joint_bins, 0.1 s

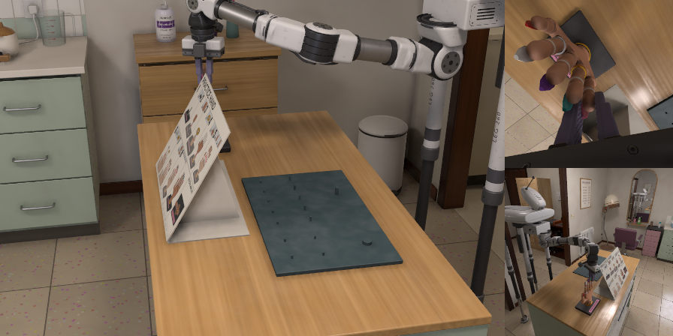R joints -5 101 84 60 -97 -101 67, 818 -276 216, -1 1 -100, -84 54 1, 16. Torso joints 668. Base. Camera 1308 1527 825, -30 -85 -43, -94 33 0

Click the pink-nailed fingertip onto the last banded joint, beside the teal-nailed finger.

128 128 128 128 128 128 128 1 128 128 128 128
